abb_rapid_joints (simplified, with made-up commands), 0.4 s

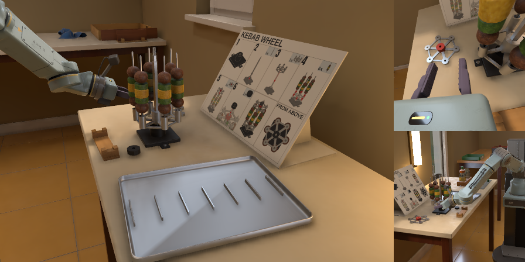R joints 9 62 -27 81 -85 52 -64, 596 -428 92, -8 -92 -37, -100 7 5, 44. Torso joints 480. Base. Camera -280 -243 390, 83 -37 -42, -41 -91 1
MoveAbsJ [9.1,62.3,-27.0,80.9,-84.5,51.7,-63.8], v10, fine, tool0;
g_MoveTo 44.4;
Set_torso [479.7];
Set_base [0.0,0.0,0.0];

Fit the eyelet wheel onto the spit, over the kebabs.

MoveAbsJ [23.6,65.3,-17.2,69.4,-81.3,33.6,-73.2], v300, fine, tool0;
Set_base [-0.2,0.0,0.0];
